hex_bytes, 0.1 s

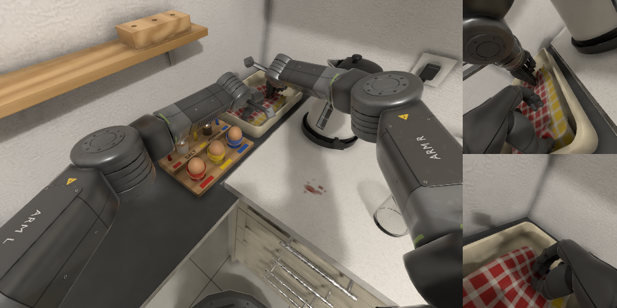R 151 450 714, -10 96 25, 41 -19 89, 10, tips 15 34 124, 24 60 125, 6 60 126, -10 40 66, -22 39 60. L 69 447 576, -3 96 26, -56 20 -80, 58, tips 15 -10 124, 24 -83 125, 6 -83 125, -10 -40 66, -21 -39 59. Base. Head -11 46. Camera 475, 1 75 66, 100 -1 0

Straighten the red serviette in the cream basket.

800800800800800800E5F800800800800800800800800800800800800800800800800800800800800800620800800800800800800800800800800800800800800800800800800800800
